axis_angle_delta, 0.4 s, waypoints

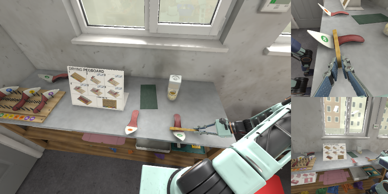R 380 -158 31, 13 78 -61, 97 2 24, 13. Base. Head 6 49. Camera -2 143 763, 66 7 -75, 10 -99 0

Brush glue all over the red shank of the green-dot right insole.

position: 0.0 -2.6 -0.1; rotation: -0.92 -0.09 -0.38 0.7; gripper: 0.9
base: 0.0 0.0 0.0
head: -0.2 -0.1
